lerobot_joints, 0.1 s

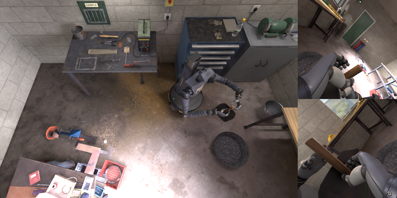R joints 28 12 -31 116 35 -41 87, 538 72 608, 8 100 0, 100 -8 0, 22, tips 15 28 124, 20 65 126, 3 65 125, -13 63 121, -27 61 109. L joints 52 44 -26 111 89 -50 73, 543 86 719, -9 -98 -17, -100 9 3, 41, tips 15 -19 124, 21 -75 125, 4 -75 125, -13 -76 122, -28 -78 109. Torso joints 183. Base. Camera 421 -1047 2280, -33 25 -91, 62 79 -1
{"right_j1.pos": 28.0, "right_j2.pos": 11.7, "right_j3.pos": -31.0, "right_j4.pos": 115.6, "right_j5.pos": 35.2, "right_j6.pos": -40.9, "right_j7.pos": 86.9, "right_grip.pos": 23, "right_thumb_x.pos": 15.3, "right_thumb_y.pos": 28.3, "right_thumb_z.pos": 124.2, "right_index_x.pos": 20.4, "right_index_y.pos": 64.9, "right_index_z.pos": 125.5, "right_middle_x.pos": 3.4, "right_middle_y.pos": 64.9, "right_middle_z.pos": 125.5, "right_ring_x.pos": -12.7, "right_ring_y.pos": 62.8, "right_ring_z.pos": 121.3, "right_little_x.pos": -27.5, "right_little_y.pos": 60.9, "right_little_z.pos": 109.5, "left_j1.pos": 51.7, "left_j2.pos": 43.6, "left_j3.pos": -25.9, "left_j4.pos": 110.9, "left_j5.pos": 88.7, "left_j6.pos": -50.3, "left_j7.pos": 72.9, "left_grip.pos": 43, "left_thumb_x.pos": 15.2, "left_thumb_y.pos": -18.5, "left_thumb_z.pos": 124.3, "left_index_x.pos": 21.0, "left_index_y.pos": -74.9, "left_index_z.pos": 125.3, "left_middle_x.pos": 4.1, "left_middle_y.pos": -74.8, "left_middle_z.pos": 125.3, "left_ring_x.pos": -12.7, "left_ring_y.pos": -76.0, "left_ring_z.pos": 121.7, "left_little_x.pos": -27.5, "left_little_y.pos": -78.0, "left_little_z.pos": 108.9, "t1.pos": 183.3, "forward.pos": 0.0, "left.pos": 0.0, "turn_left.pos": 0.0}

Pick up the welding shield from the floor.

{"right_j1.pos": 28.0, "right_j2.pos": 11.6, "right_j3.pos": -30.9, "right_j4.pos": 115.7, "right_j5.pos": 35.2, "right_j6.pos": -40.8, "right_j7.pos": 86.9, "right_grip.pos": 7, "right_thumb_x.pos": 18.0, "right_thumb_y.pos": 65.4, "right_thumb_z.pos": 108.2, "right_index_x.pos": 20.3, "right_index_y.pos": 42.8, "right_index_z.pos": 117.3, "right_middle_x.pos": 4.2, "right_middle_y.pos": 53.1, "right_middle_z.pos": 120.5, "right_ring_x.pos": -12.4, "right_ring_y.pos": 60.2, "right_ring_z.pos": 120.9, "right_little_x.pos": -27.5, "right_little_y.pos": 60.8, "right_little_z.pos": 109.5, "left_j1.pos": 52.2, "left_j2.pos": 42.3, "left_j3.pos": -27.4, "left_j4.pos": 111.9, "left_j5.pos": 85.7, "left_j6.pos": -49.6, "left_j7.pos": 75.4, "left_grip.pos": 43, "left_thumb_x.pos": 15.4, "left_thumb_y.pos": -18.5, "left_thumb_z.pos": 124.7, "left_index_x.pos": 20.9, "left_index_y.pos": -74.6, "left_index_z.pos": 125.4, "left_middle_x.pos": 4.1, "left_middle_y.pos": -74.9, "left_middle_z.pos": 125.7, "left_ring_x.pos": -12.7, "left_ring_y.pos": -75.8, "left_ring_z.pos": 121.7, "left_little_x.pos": -27.5, "left_little_y.pos": -78.2, "left_little_z.pos": 108.9, "t1.pos": 183.4, "forward.pos": 0.0, "left.pos": 0.0, "turn_left.pos": 0.0}
